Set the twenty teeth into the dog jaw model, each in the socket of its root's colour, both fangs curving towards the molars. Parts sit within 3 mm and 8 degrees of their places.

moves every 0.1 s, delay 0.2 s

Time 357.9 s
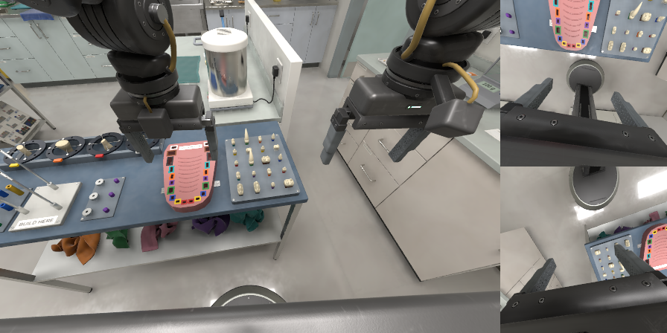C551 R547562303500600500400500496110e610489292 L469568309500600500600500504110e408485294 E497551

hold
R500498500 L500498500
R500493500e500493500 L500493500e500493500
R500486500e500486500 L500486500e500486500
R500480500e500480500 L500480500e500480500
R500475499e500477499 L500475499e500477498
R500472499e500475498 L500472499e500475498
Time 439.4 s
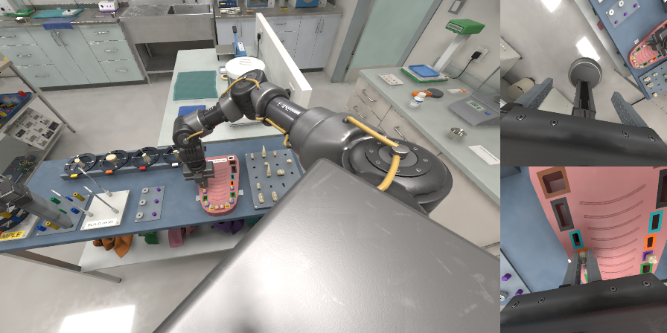C552 R452673359500600500599500514012e503571366 L423568266500600500569500572110e389486213 E453552

R501500500500500500511
hold
hold
hold
R500498500
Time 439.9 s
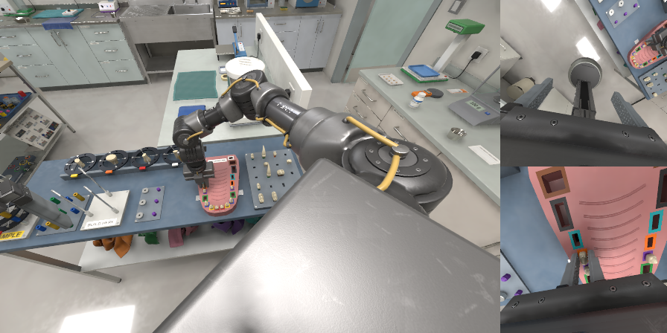C552 R452673359500600500599500514023e503571366 L423568266500600500569500572110e389486213 E453552

R499489500
R500476500
R505461502
R512453506e518466512
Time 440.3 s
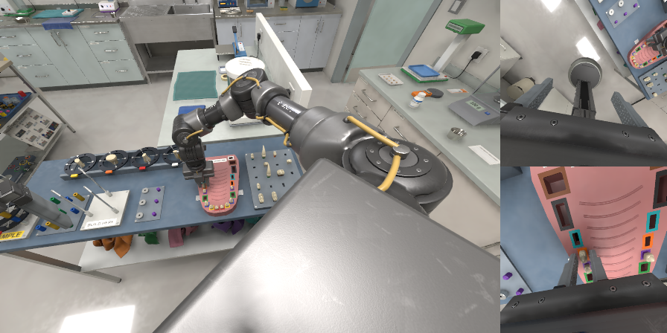C552 R452668359500600500599500514023e504569367 L423569266500600500569500572110e389486213 E453552

R526462516
R541477524
R550491530
R552498532
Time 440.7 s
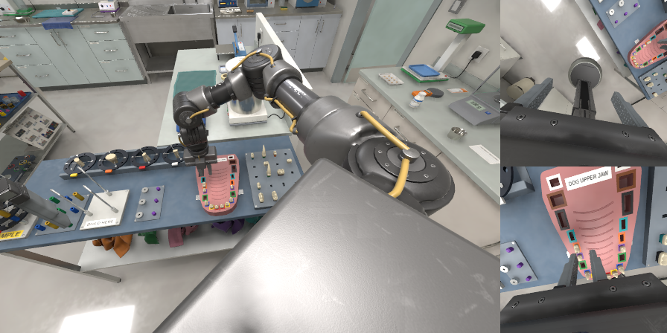C552 R461652364500600501599500514023e516557373 L423568266500600500569500572110e389485213 E453552

R552501532
R552500531
R551499530e550495502
R551499530e546495500
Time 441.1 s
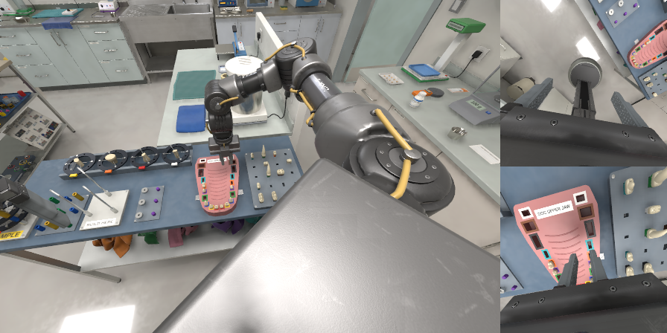C552 R482652377500600500599500514023e537556376 L423568266500600500569500572110e389485212 E453552

R552500531e544496498
R552500531500500500503e542497497
R551501531e539499495
R550501531e536499493
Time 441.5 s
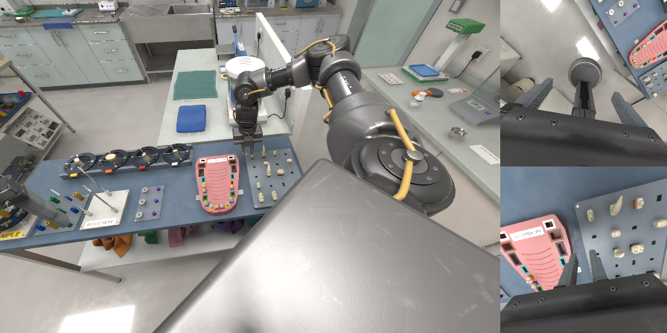C552 R503652389500600500599500514023e555554375 L423567266500600500569500572110e389485213 E453552

R550506529e530501494
R547513527
R538527523
R528539517
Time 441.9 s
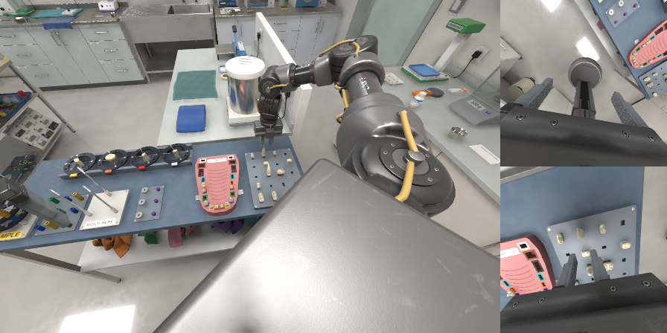C552 R523654401500600500599500514026e568554372 L423567266500600500569500572110e389485213 E453552

R515541509
R506536504
R500525501
R499515499
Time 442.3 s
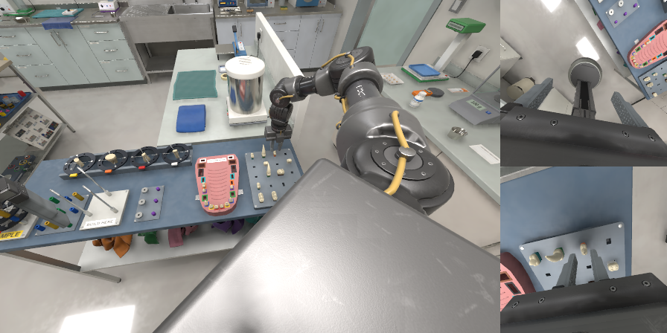C552 R531670406500600500599500514026e566562372 L423567266500600500569500572110e389485212 E453552

R499507498
hold
hold
hold
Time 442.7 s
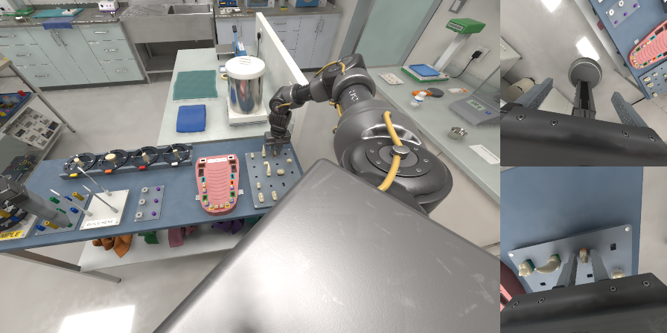C552 R531674406500600500599500514026e565564372 L423567266500600500569500572110e389485213 E453552

hold
R500500500500500500474
hold
hold
hold
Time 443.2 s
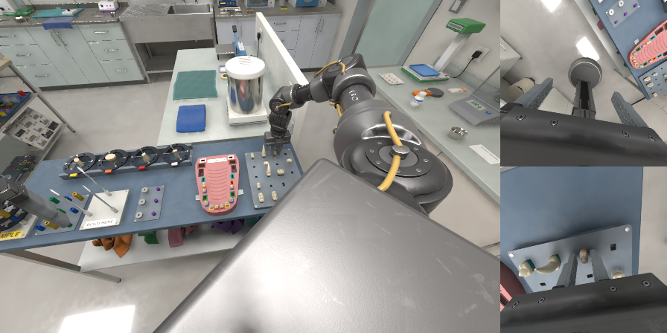C552 R531674406500600500599500514025e565564372 L423567266500600500569500572110e389485212 E453552

hold
hold
R500497500
R500492500
R500484500
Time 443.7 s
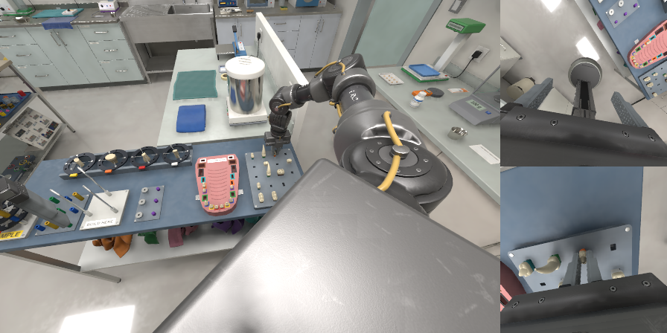C552 R531674406500600500599500514012e565564372 L423567266500600500569500572110e389485212 E453552

R500475500
R497465497
R491456492e510476499
R481458483e505478500
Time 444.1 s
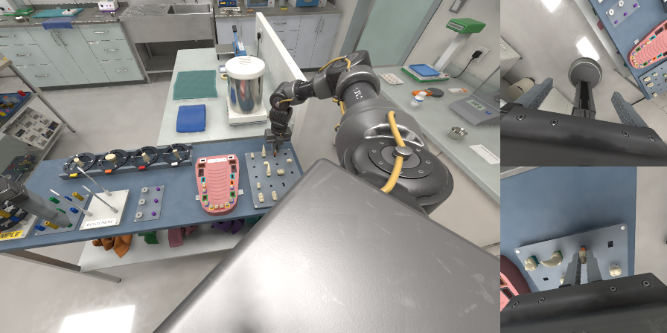C552 R531666406500600500599500514012e569559371 L423567266500600500569500572110e389485212 E453552

R469468473
R460482465
R456492462
R455499461
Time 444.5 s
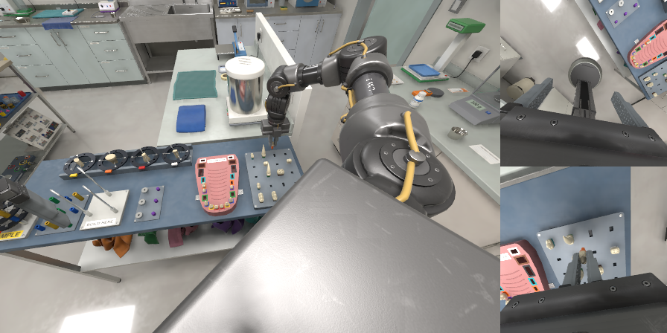C552 R522651398500600501599500514012e568553372 L423567266500600500569500572110e389485213 E453552

R454500461
R455500460
R455500460e458500506
R457501461
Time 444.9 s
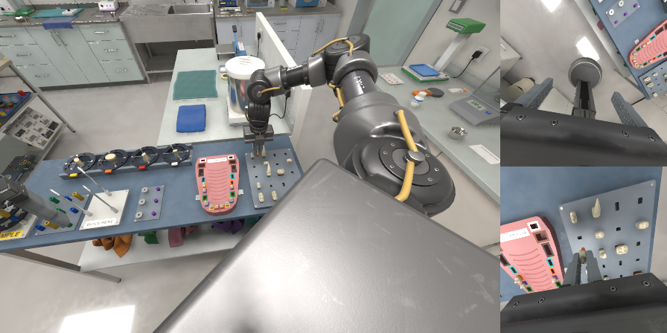C552 R504650382500600501599500514012e555554375 L423567266500600500569500572110e389485212 E453552

R458502464
R466509470
R475519478
R485526487
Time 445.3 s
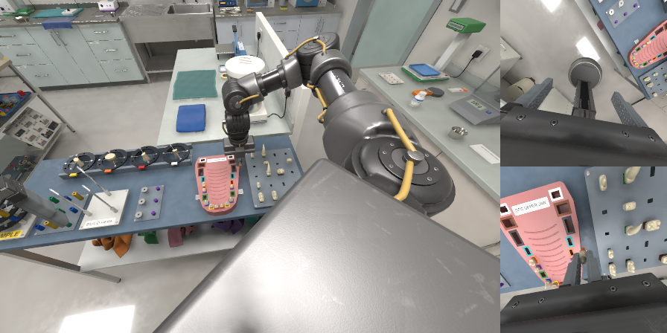C552 R487651367500600500599500514012e538555376 L423567266500600500569500572110e390485212 E453552

R494526494
R499520499
R500513500
R500507500
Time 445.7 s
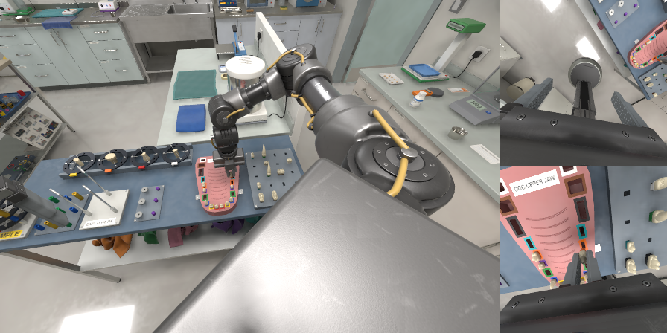C552 R481660362500600500599500514012e532562375 L423567266500600500569500572110e390485212 E453552

hold
R500501500
hold
hold
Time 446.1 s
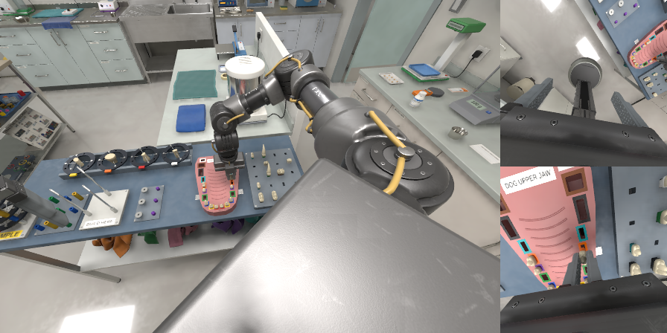C552 R481663363500600500599500514012e532563375 L423567266500600500569500572110e389485212 E453552

R500503500
R499508500
R499513499
R500515499e495507498
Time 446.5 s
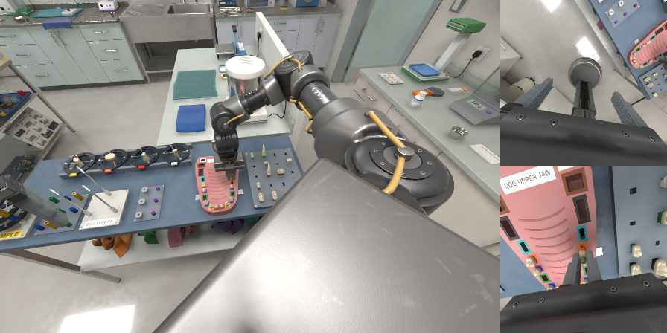C552 R481665363500600500599500514012e531564375 L423567266500600500569500572110e389485212 E453552

R501515500
R501512500
R500507500
hold
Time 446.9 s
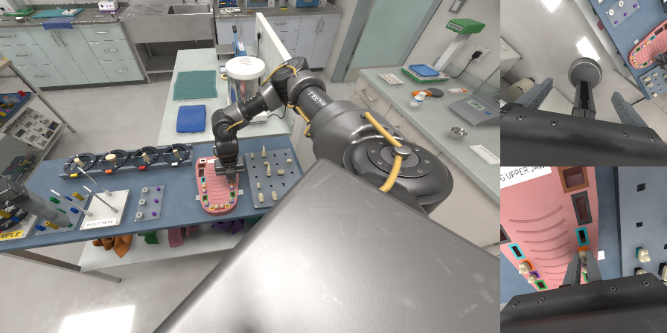C552 R481671362500600500599500514012e530568374 L423568266500600500569500572110e389485213 E453552

hold
hold
R500501500500500500511
hold
hold
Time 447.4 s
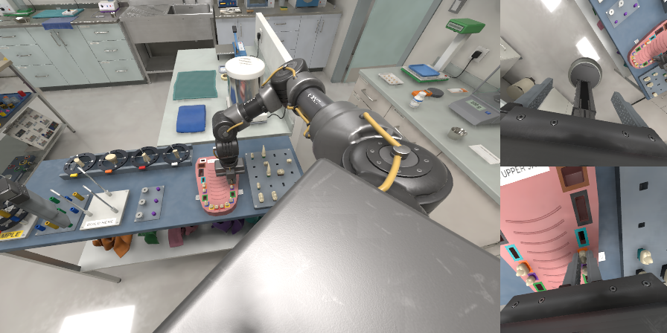C552 R481672363500600500599500514012e530568374 L423568266500600500569500572110e389485213 E453552

hold
R500497499
R500488499
R501476500
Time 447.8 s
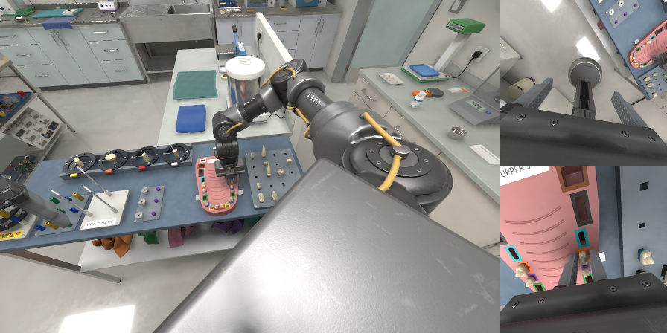C552 R481672362500600500599500514023e530568374 L423568266500600500569500572110e389485212 E453552

R505462500
R513454498
R529462496
R545478494500500499503e544483502
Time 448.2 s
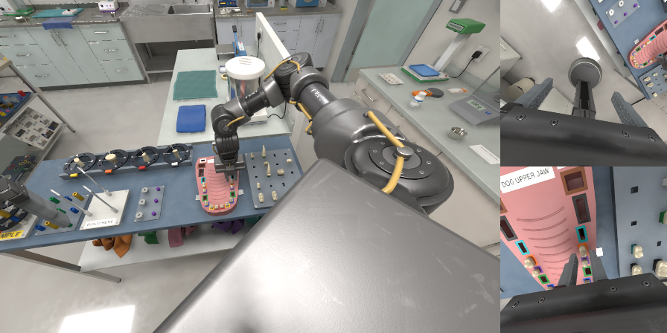C552 R482661362500600500599500514023e535560375 L423568266500600500569500572110e389485212 E453552

R556497493
R555511493
R543528495
R527539497
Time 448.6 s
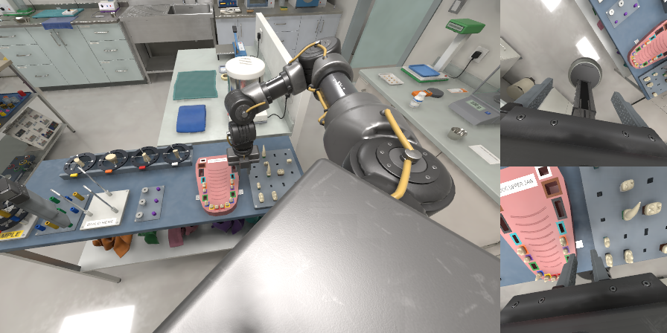C552 R500654360500600501599500514026e554557375 L423568266500600500569500572110e389485213 E453552

R512541499
R503535499
R499525499
R500516500
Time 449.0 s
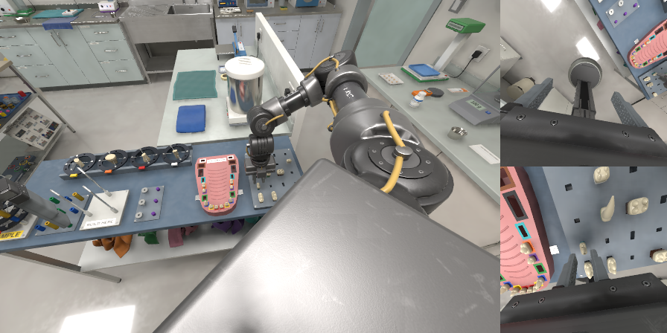C552 R510668359500600500599500514026e558566373 L423568266500600500569500572110e389485212 E453552

R501507500
hold
hold
hold
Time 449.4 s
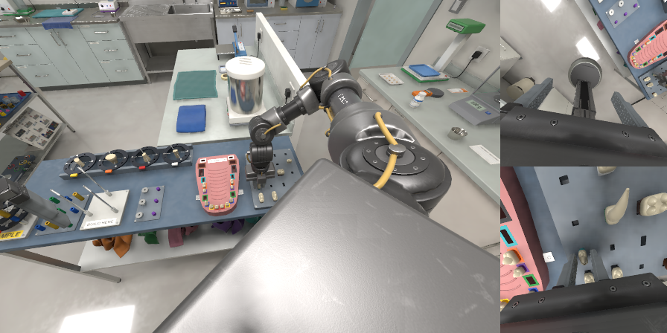C552 R510674359500600500599500514026e557568373 L423568266500600500569500572110e389485213 E453552

hold
hold
R499500500500500500494
R498500499500500500474
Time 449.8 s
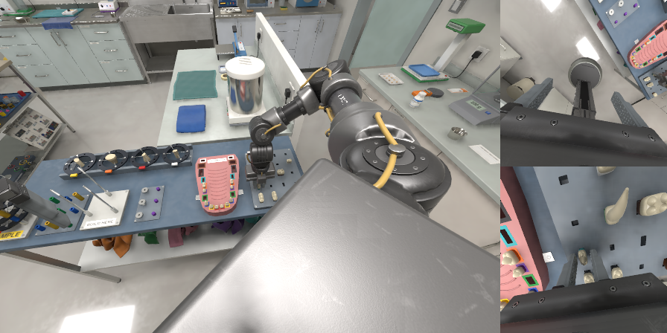C552 R510674359500600500599500514026e557568373 L423568266500600500569500572110e389485213 E453552

hold
hold
hold
R499499500
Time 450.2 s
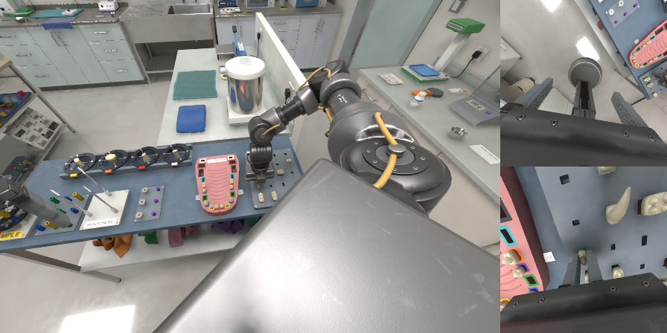C552 R510674359500600500599500514013e556568373 L423568266500600500569500572110e389485213 E453552

R499495500e499495501
R499489500e502490502
R499479500
R497470500
R489462501
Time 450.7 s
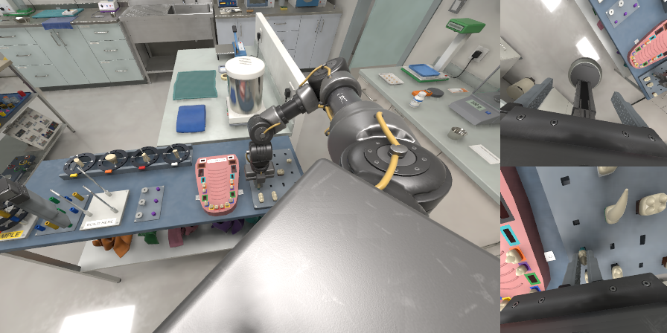C552 R509671359500600500599500514013e557565374 L423567266500600500569500572110e389485212 E453552

R477462502
R459473505
R446487506
R439497507e443498502
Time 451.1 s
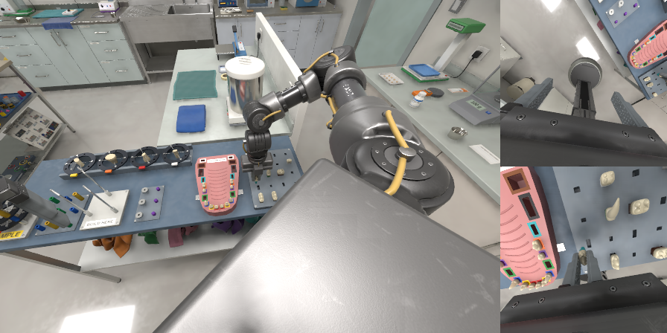C552 R503657359500600500599500514013e551558375 L422567266500600500569500572110e389485213 E453552

R440500507e443499498
R440500507e445498495
R441499507
R444499507
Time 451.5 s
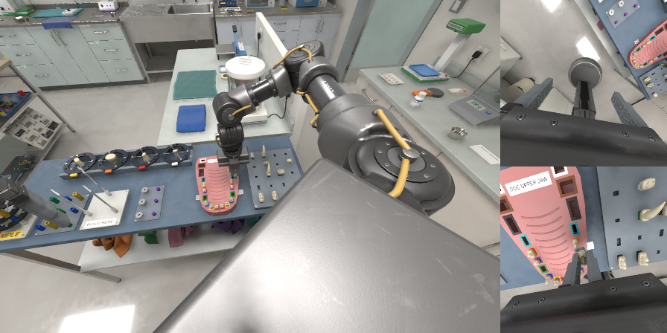C552 R480656362501600500599499514013e529558375 L423568266500600500569500572110e390485212 E453552

R447500506
R455505505
R464510504
R479516503
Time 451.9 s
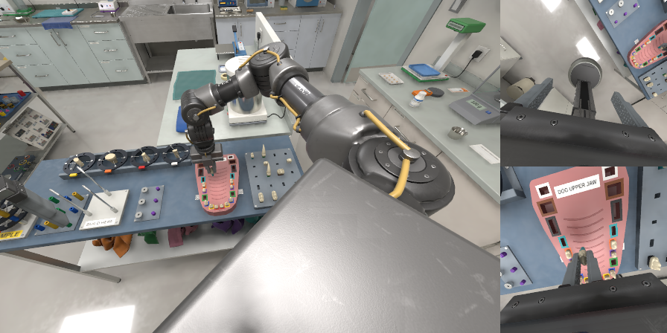C552 R457655365501600500599499514013e508559370 L423567266500600500569500572110e389485212 E453552

R492519501
R499517501500500501500
R500511500
R501505500
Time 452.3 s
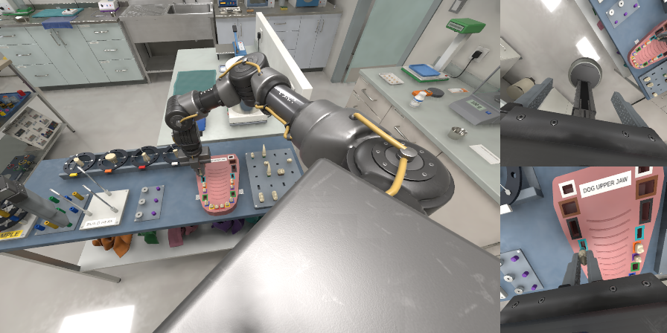C552 R449661366501600500599499514013e503563367 L423567266500600500569500572110e390485212 E453552

hold
R500500500
hold
hold
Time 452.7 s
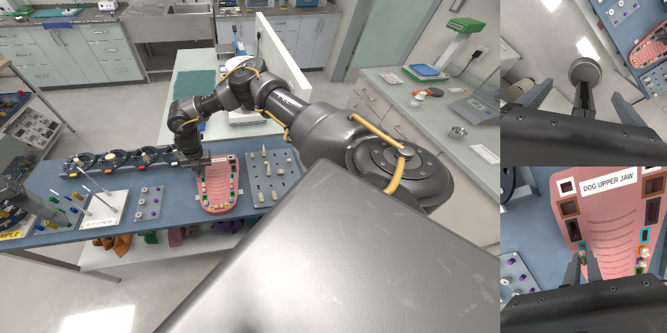C552 R449663366500600500599500514013e503564367 L423567266500600500569500572110e389485212 E453552

R501504500
R500508500
R500513500
R500515500
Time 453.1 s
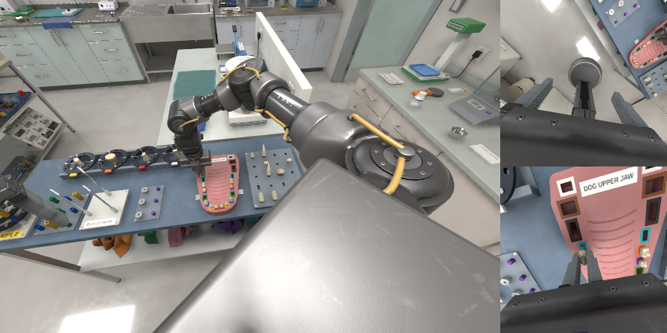C552 R449665366500600500599500514013e502565367 L423567266500600500569500572110e389485212 E453552

R501515500
R500511500
R500506500
hold
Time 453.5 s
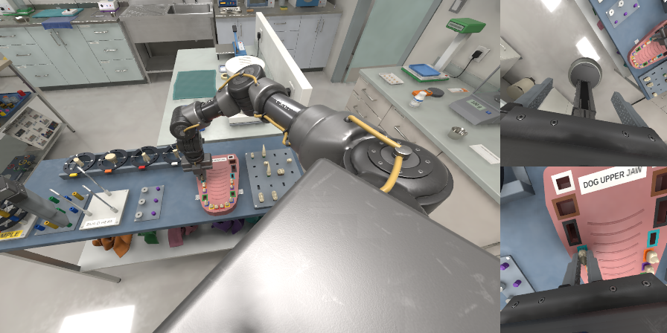C552 R450670366500600500599500514013e502569366 L423567266500600500569500572110e389485212 E453552

hold
R500501500
hold
R500501500500500500511
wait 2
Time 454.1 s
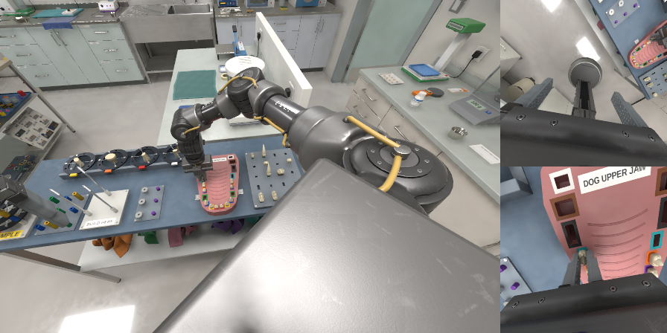C552 R449671367500600500599500514013e501569366 L423567266500600500569500572110e389485212 E453552

hold
hold
hold
R500493500
R500482500
